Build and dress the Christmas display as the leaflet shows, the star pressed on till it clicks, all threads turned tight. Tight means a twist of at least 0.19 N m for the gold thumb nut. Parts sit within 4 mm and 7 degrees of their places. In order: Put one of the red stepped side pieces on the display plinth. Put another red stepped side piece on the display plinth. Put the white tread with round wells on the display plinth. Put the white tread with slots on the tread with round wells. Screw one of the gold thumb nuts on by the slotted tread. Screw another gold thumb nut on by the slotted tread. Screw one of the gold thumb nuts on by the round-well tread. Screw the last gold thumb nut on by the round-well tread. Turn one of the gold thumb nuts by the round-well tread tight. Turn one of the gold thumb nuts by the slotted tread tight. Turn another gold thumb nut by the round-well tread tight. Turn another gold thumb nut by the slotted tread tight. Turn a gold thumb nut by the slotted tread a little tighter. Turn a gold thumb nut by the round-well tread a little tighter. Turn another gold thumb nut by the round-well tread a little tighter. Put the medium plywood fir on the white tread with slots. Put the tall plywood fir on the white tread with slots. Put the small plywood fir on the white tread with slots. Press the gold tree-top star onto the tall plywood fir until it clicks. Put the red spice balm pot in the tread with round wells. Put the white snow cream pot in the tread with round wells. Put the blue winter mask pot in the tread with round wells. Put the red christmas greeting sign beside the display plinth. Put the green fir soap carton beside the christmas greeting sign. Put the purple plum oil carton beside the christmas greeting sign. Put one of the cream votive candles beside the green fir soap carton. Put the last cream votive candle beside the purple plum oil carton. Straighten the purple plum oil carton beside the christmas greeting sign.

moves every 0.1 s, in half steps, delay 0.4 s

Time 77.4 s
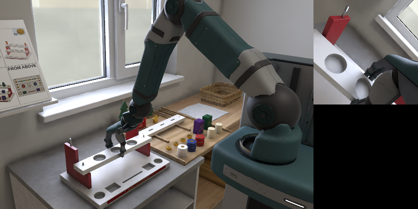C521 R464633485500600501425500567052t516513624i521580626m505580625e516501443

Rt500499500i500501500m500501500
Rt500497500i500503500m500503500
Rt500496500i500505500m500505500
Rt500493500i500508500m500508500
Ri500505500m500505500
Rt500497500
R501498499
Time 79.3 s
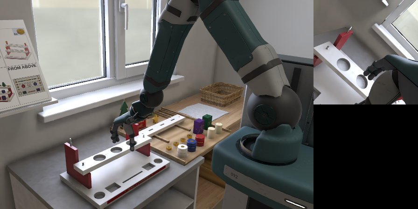C521 R473619474500600500425500566072t515503625i521590626m504590626e525487433

B487500500
B478500500
B469500500
B460500500
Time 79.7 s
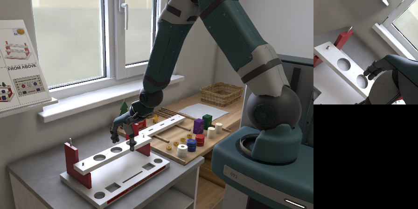C521 R473619474500600500425500566072t515504625i521590626m504590626e525487433

B452500499
B446500499
B441500500
B437500500
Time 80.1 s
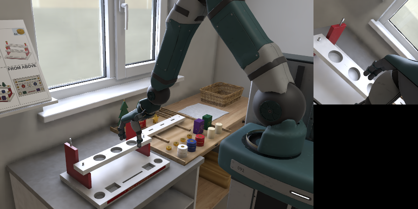C521 R482619484500600500425500566072t515504625i521590626m504590626e534487443

B433500499
B431500499
B432500500
B433500500
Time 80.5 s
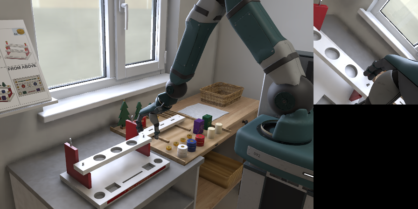C521 R499619503500600500425500566072t515504625i521590626m504590626e552487462

B435500499
B438500499
B443500500
B450500500
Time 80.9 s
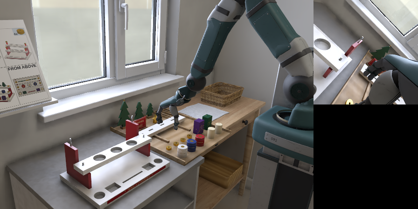C521 R517619522500600500425500566072t515504625i521590626m504590626e567487479

B457500500
B464500500
B473500500
B482500500
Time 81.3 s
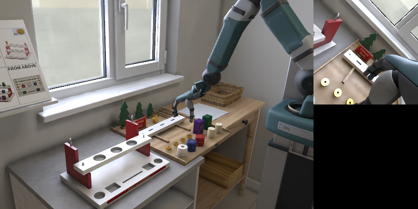C521 R537619544500600500425500566072t515504625i521590626m504590626e589487503

B491500500
hold
hold
hold
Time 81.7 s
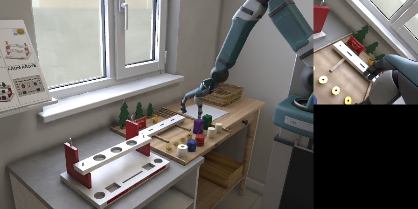C521 R545619553500600500425500566072t515504625i521590626m504590626e596487511

hold
R468516527
R436534554
R421542565
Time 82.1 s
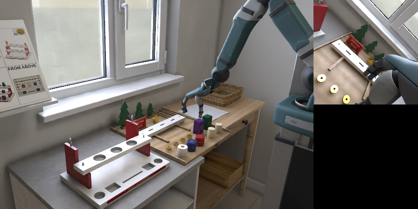C521 R546619553500600500425500566072t515504625i521590626m504590626e598487512

R421540565
R424538565
R424538565
R424540565
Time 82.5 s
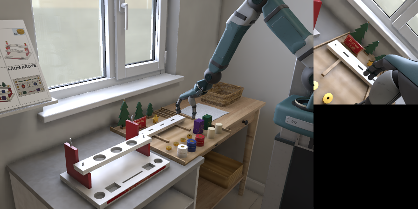C521 R537624561500600499425501566072t515503625i521590626m504590626e593492516

R427538559
R455522536
hold
hold
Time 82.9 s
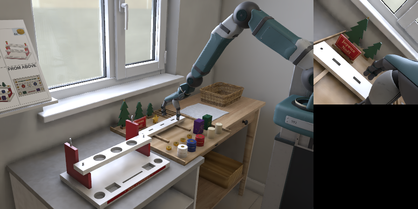C521 R520633575501600499425501566072t515503625i521590626m504590626e584507524

hold
R497520503
R497538503
R499540501
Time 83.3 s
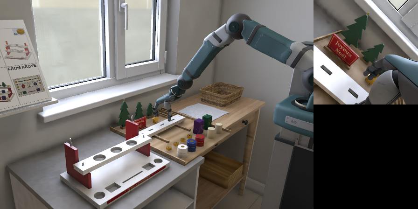C521 R512637581500600499425501566072t515503625i521590626m504590626e580517528

R500536500
R500534500
R500532500
R500518500
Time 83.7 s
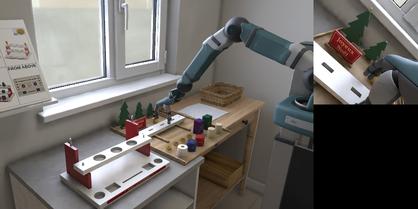C521 R512642582500600499425500566072t515503625i521590626m504590626e579520529

R500506500
hold
Rt500505500i500495500m500494500
Rt500511500i500489500m500488500
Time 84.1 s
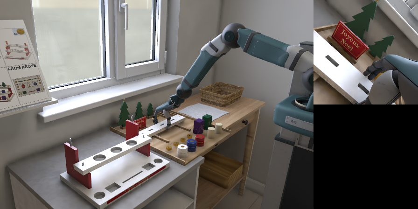C521 R512649582500600499425500566072t515503625i521590626m504590626e577526530

Rt500511500i500489500m500488500
Rt500509500i500496500m500495500
Rt500499500m500499500
Rt501513499i500491499m500495499
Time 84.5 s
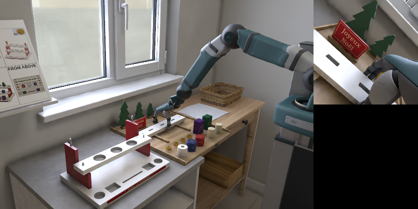C521 R512649582500600500425500566062t515508625i521585626m504585626e577527530

Rt502528495i499481497m500490497
Rt503538490i499476494m500486496
Ri499477495
Rt503538490i499475495m500485497
Rt503535491i499476495
Rt502531493i500479496m500487497
Rt502526495i500482497m500489498
R500496500t501520497i500487498m500492498
R501478499t500517498i500489499
R501458499t500516498m500493499
R504442499t500516498i500490499
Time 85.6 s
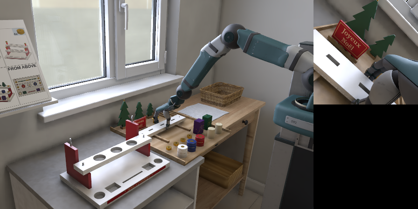C521 R512649582500600500425500566052t515513625i521579625m504580626e577527530

R507432496t501521497i500487498m500492498
R517418489t501525496i499484498m500490498
R525408483t501526495i499483497
R531402480
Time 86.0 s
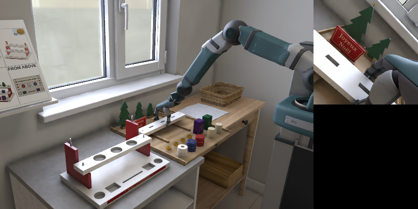C521 R512643582500600500425500566053t515512625i521579626m504580626e578523529

R531400480i500484497
R531400480
R528408483500500500500
R517442489t501524496i500485498
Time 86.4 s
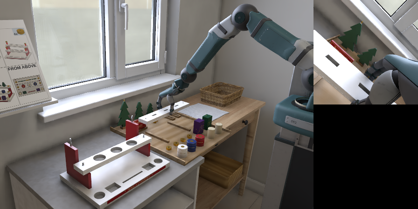C521 R516625579499600500425500566052t515512624i521579626m504579626e583509525

R507480496
hold
hold
hold
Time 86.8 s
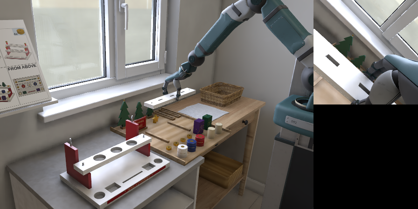C521 R523604575499600501425499566052t515512624i521579625m504579626e594491516

B505500500
B513500500
B523500500
B532500500
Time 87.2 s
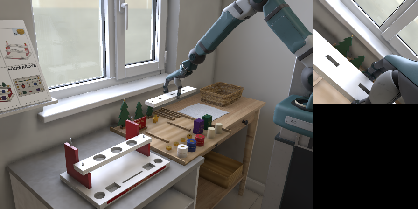C521 R523604575500600500425499566052t515512624i521579626m504579626e594491516

R499498499 B540500500
B547500500
B554500500
B559500500
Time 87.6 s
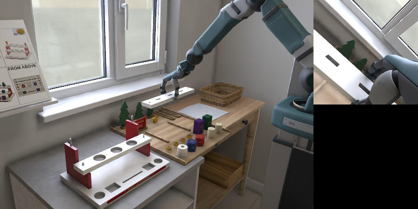C521 R518604570500600500425500566052t515512624i521579626m504579626e591491512

B563500500
B567500500
B569500500
B568500500
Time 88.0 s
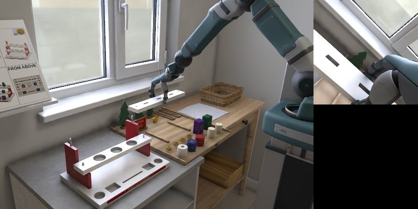C521 R503604554500600500425500566052t515512624i521579626m504579626e577491497

B567500500
B565500500
B561500500
B556500500
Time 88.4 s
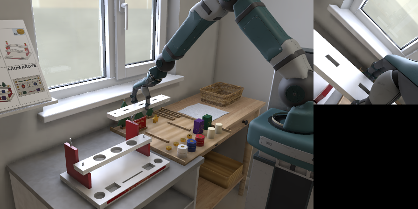C521 R483604532500600500425500566052t515512624i521579626m504579626e557491476

B550500499
B543500499
B535500500
B526500500
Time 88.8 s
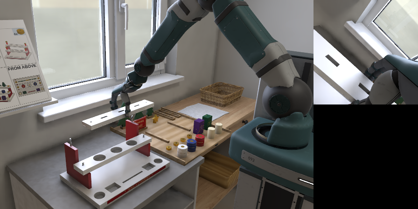C521 R464604512500600501425500566052t515512624i521579626m504579626e538491455

Rt501523497i499486498m501491498 B517500500
B508500500
hold
Rt502525496i499485498
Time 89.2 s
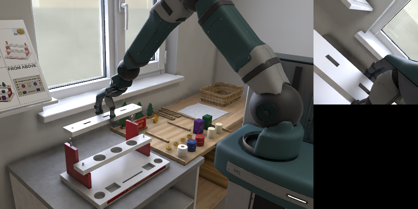C521 R452604499500600501425500566052t515512624i521579626m504579626e525491441

hold
hold
hold
hold
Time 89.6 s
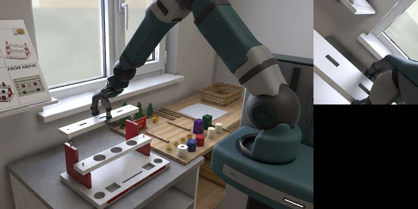C521 R450604497500600500425500566053t515512625i521579626m505579626e522491438

R506510503
R507520505500502500500
R506518503
R504508502
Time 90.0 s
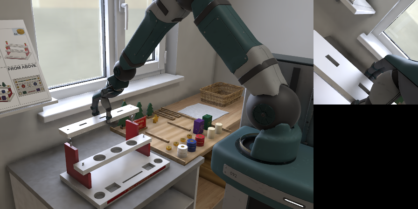C521 R450604497500600500425500566053t515512625i521579626m505579626e522491438

R503502500
hold
hold
hold
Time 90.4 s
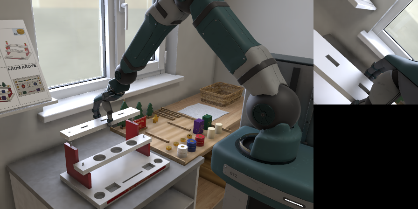C521 R451608497500600500426500567053t515512625i521579626m505579626e521492439

R499502501
R499506501
R499506501
R499504501
R500504500
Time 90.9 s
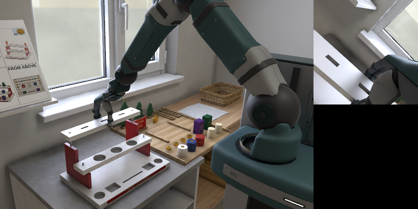C521 R451608497500600500426500567053t515512625i521579626m505579626e521493439

R500504500
R501502499
R503500497
R503500497
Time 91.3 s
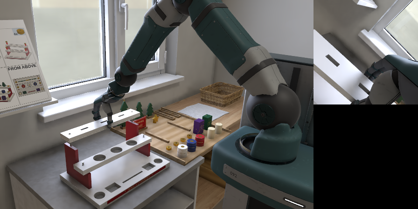C521 R451610498500600500426500567053t515512625i521579626m505579626e520493440

hold
R500502500
R500504500
hold
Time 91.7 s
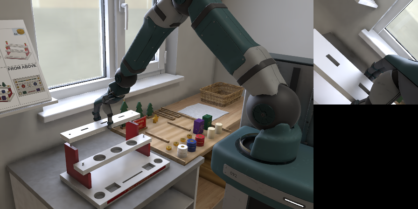C521 R451610497500600500426499567053t515512625i521579626m505579626e520494440

hold
hold
R500506500
R500514500
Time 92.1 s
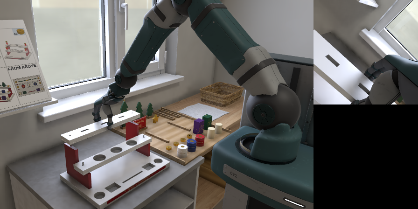C521 R451611497500600500426500567053t515512625i521579626m505579626e520494440

R500518500
R500518500
R500516500
R500516500
hold
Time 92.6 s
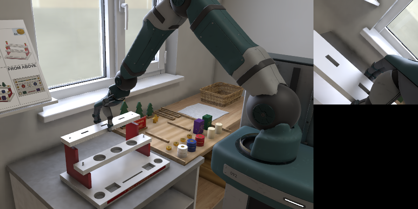C521 R451613497500600500426500567053t515512625i521579626m505579626e519495441

R500502500
hold
hold
Rt501513499i500492499m500495499
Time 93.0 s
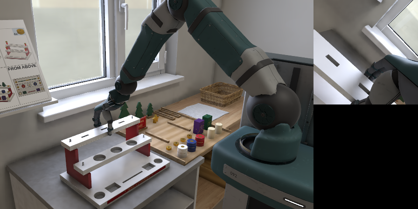C521 R451617497500600500426500567053t515512625i521579626m505579626e518497442

Rt500501500i500499500m500499500
Rt500498500i500502500m500502500
Rt500496500i500504500m500504500
Rt500493500i500509500m500509500
hold
Rt500497500i500505500m500505500
Rt500501500i500501500m500501500
R500492500t500501500
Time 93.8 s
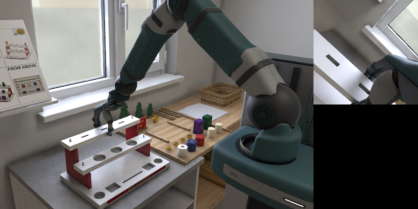C521 R451617497500600500426500567062t515507625i521584626m504584626e518498442

R500476500
R500466500
R501464499
R500472500
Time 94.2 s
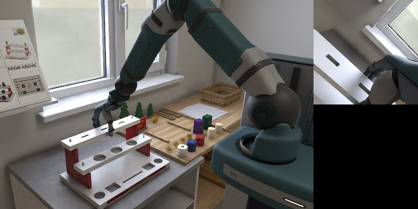C521 R451617497500600500426500567069t515505625i521589626m504589626e518498442

R500486500
hold
hold
hold
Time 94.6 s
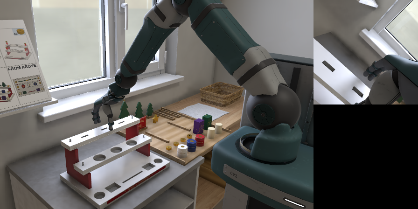C521 R451610497499600501426499567069t515505625i521589626m504589626e520494440

Rt500499500i499502500m500494498
Rt501493500i498508500m500477490
Rt501487500i496513499m501463472
Rt500485499i495514498m502464460
Rt500490498i498509498m500479462
Rm500491480
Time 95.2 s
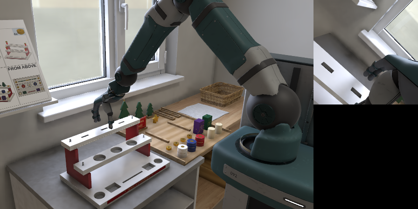C521 R451609497500600500426500567069t515505625i521589626m504587625e521493440

Ri498501499m501498493
Rm500499495
R509500495t500510501i499495501
R545492469500502500500t500517502i500484502
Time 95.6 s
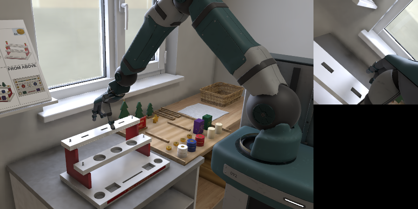C521 R451609497500600500426500567071t515489623i517605624m506545581e521493440

R582484441t500515501i500483502
R599480427500504500500t500512500i500486500
R596484430t500511500i500489500
R558492457t500513500i500489500
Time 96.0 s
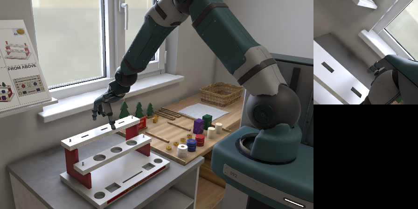C521 R453609496500600500426500567065t515494624i515602624m506543575e523490438

R519498485t500504500i500497500
Rt501514498i501486498m500500498
Rt500502500i500495500m500501500
Rt500502500m500500501
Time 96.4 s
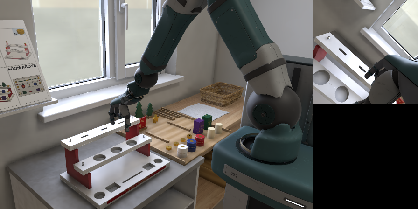C521 R471605483499600501427499569041t515508625i515585625m506543574e532481431

Rt500506499i500494499m500500501
Rt499500500i500501500 B494500500
B482500500
B469500500
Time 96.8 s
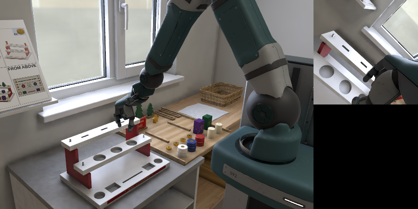C521 R473605481500600500427499569022t516520624i516572625m506543573e533480429

Rt500499500 B458500499
B449500499
R500500500 B442500499
B438500500
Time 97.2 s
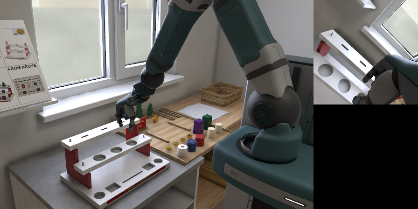C521 R475605483500600501427500569023t515521624i516573625m506543574e535480432

B437500500
B439500499
B443500499
B449500499
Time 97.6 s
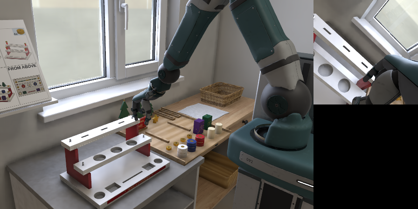C521 R493605502500600500428500569024t515520624i516574625m506543574e555480453

B458500499
B469500500
B481500500
hold
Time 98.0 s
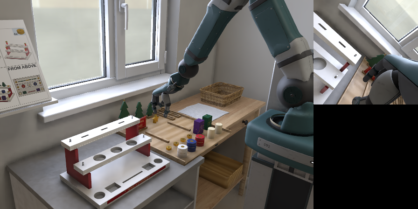C521 R509605519500600500428500569024t515520624i516574625m506543574e568480467

hold
hold
hold
hold
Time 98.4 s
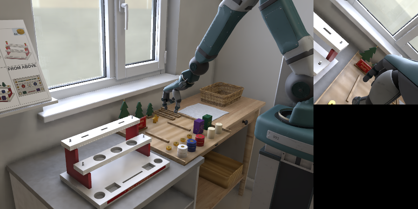C521 R519605530500600500428500569024t515520624i516574625m506543574e578480478

hold
hold
hold
hold
